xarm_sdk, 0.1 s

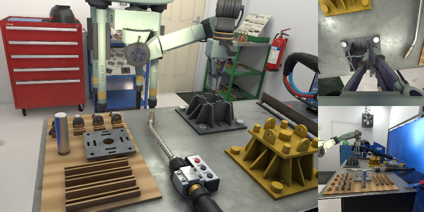R 619 164 187, 0 0 -100, -15 -99 0, 5. Base. Camera 1265 -314 432, -84 36 -40, 36 93 8
arm.set_servo_cartesian([618.6, 163.8, 186.6, 179.9, -0.3, -8.6])
arm.set_gripper_position(38)
base.move(0.0, 0.0, 0.0)

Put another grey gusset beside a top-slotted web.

arm.set_servo_cartesian([624.7, 208.6, 170.6, 179.9, -0.3, -1.4])
arm.set_gripper_position(0)
